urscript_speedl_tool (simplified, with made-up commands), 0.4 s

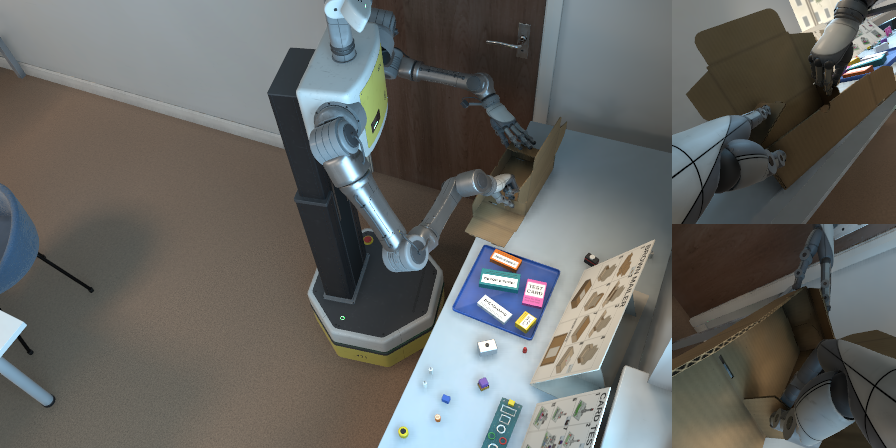R 310 1758 1351, 47 84 -25, 48 -1 87, 0, tips 17 43 133, 18 55 135, 7 49 68, -11 47 60. L 321 1774 1620, 5 93 -36, -57 32 76, 64, tips 26 -86 118, 39 -161 95, 5 -171 104, -25 -159 103. Base. Camera 2587, -12 79 60, 99 15 0

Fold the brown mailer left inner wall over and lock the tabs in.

right: speedl(in_tool([0.000, 0.000, 0.000, 0.00, 0.00, 0.00]), a=5)
right: rq_move(255)
right: set_thumb([0.000, 0.000, 0.000])
right: set_index([0.000, 0.000, 0.000])
right: set_middle([0.000, 0.000, 0.000])
right: set_ring([0.000, 0.000, 0.000])
left: speedl(in_tool([-0.013, -0.002, -0.016, -0.37, -0.31, 0.30]), a=5)
left: rq_move(138)
left: set_thumb([0.000, -0.003, -0.003])
left: set_index([-0.003, 0.000, 0.000])
left: set_middle([0.005, 0.003, 0.004])
left: set_ring([0.000, 0.000, 0.000])
set_base([0.000, 0.000, 0.000])
